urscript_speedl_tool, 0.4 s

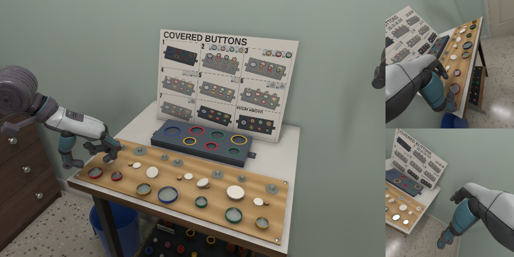R 272 160 307, 0 100 0, 34 0 94, 119, tips 21 -14 152, 30 130 154, 6 130 155. L -261 454 517, 0 100 1, -95 1 -31, 28, tips 24 -25 134, 25 -91 135, 8 -55 93. Camera 486, 0 55 83, 100 1 0

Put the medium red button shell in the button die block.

speedl(in_tool([0.000, 0.000, 0.000, 0.00, 0.00, 0.00]), a=5) # right
rq_move(0) # right
set_thumb([0.000, 0.000, 0.000]) # right
set_index([0.000, 0.000, 0.000]) # right
set_middle([0.000, 0.000, 0.000]) # right
speedl(in_tool([0.001, 0.003, 0.012, 0.00, 0.00, 0.02]), a=5) # left
rq_move(195) # left
set_thumb([0.000, 0.000, 0.000]) # left
set_index([0.000, 0.000, 0.000]) # left
set_middle([0.000, 0.000, 0.000]) # left
